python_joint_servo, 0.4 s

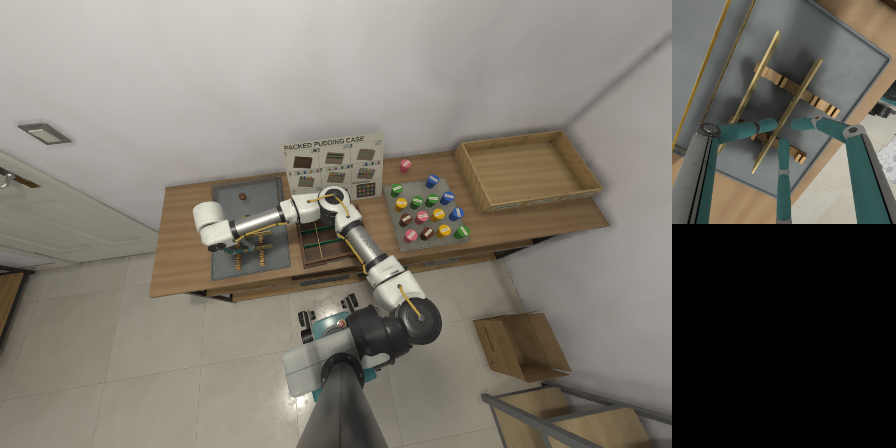R joints 90 -7 -86 88 85 -94 -77, 492 238 70, 0 0 -100, -99 15 0, 21, tips 0 -17 199, 15 9 199, -15 8 199. Torso joints 298. Base. Camera 101 -20 980, 37 -13 -92, -32 -95 0
arm.servo_j([1.567, -0.122, -1.502, 1.540, 1.484, -1.649, -1.338])
arm.gripper.move(0.021)
arm.move_thumb(0.000, -0.017, 0.199)
arm.move_index(0.015, 0.009, 0.199)
arm.move_middle(-0.015, 0.008, 0.199)
torso.move(0.298)
base.move(0.000, 0.000, 0.000)

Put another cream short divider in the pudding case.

arm.servo_j([1.556, -0.116, -1.529, 1.549, 1.474, -1.621, -1.333])
arm.gripper.move(0.010)
arm.move_thumb(0.000, -0.011, 0.197)
arm.move_index(0.008, 0.004, 0.197)
arm.move_middle(-0.007, 0.004, 0.197)
